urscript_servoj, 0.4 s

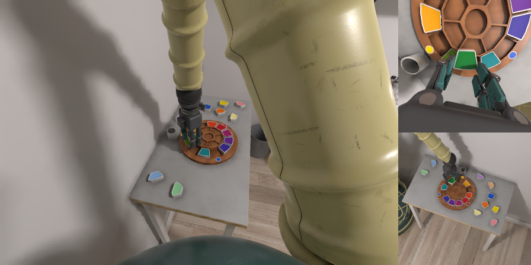R joints 148 -14 0 121 24 -28 60, 619 -148 75, 0 -1 -100, -96 -29 0, 48. Torso joints 536. Base. Camera 128 -25 608, 68 -22 -70, -30 -95 0
servoj([2.5865, -0.2415, 0.0074, 2.1202, 0.4215, -0.4867, 1.0395])
rq_move(145)
set_torso([0.536])
set_base([0.000, 0.000, 0.0000])

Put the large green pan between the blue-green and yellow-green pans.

servoj([2.6028, -0.2392, 0.0443, 2.1641, 0.4057, -0.4539, 1.1173])
rq_move(163)
set_base([0.000, 0.000, 0.0005])
